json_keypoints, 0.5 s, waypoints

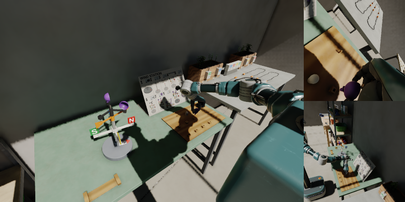R 539 -440 84, -24 1 -97, -1 -100 -1, 24, tips 15 18 124, 15 71 126, 6 44 69, -10 41 61, -21 40 55. Base. Camera 88 270 683, 67 -49 -56, -58 -81 2
{"arm": {"points": [567.6, -441.4, 200.8, 539.4, -417.9, 84.5, 538.8, -461.8, 84.0], "thumb": [14.9, 18.4, 124.3], "index": [14.7, 70.8, 125.6], "middle": [6.5, 44.0, 68.6], "ring": [-9.6, 41.1, 61.3], "little": [-21.1, 39.7, 55.4]}, "base": [0.0, 0.0, 0.000]}

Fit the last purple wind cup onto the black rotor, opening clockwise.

{"arm": {"points": [576.6, -317.7, 297.4, 543.7, -319.0, 181.1, 559.2, -344.0, 180.7], "thumb": [15.9, 24.4, 123.3], "index": [15.7, 64.8, 124.6], "middle": [6.5, 44.0, 67.6], "ring": [-9.6, 41.1, 60.3], "little": [-21.1, 40.7, 54.4]}}
